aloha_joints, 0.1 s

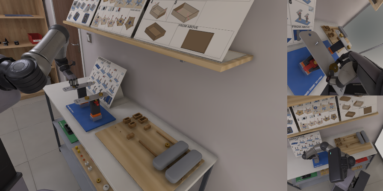R joints 117 -1 31 77 134 85 -13, 482 -86 170, 0 0 -100, -53 -85 0, 12, tips 15 22 91, 14 56 92, 6 38 53, -8 36 47. Torso joints 819. Base. Camera -430 -633 655, 88 9 -47, 13 -99 5
[2.046, -0.015, 0.534, 1.344, 2.338, 1.490, -0.221, 0.15, 0.015, 0.022, 0.091, 0.014, 0.056, 0.092, 0.006, 0.038, 0.053, -0.008, 0.036, 0.047, 0.819, 0.000, 0.000, 0.000]

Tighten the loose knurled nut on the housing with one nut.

[2.171, -0.006, 0.540, 1.636, 2.023, 1.266, -0.485, 0.21, 0.014, 0.018, 0.091, 0.014, 0.059, 0.092, 0.006, 0.038, 0.053, -0.008, 0.036, 0.047, 0.819, 0.000, 0.000, 0.000]
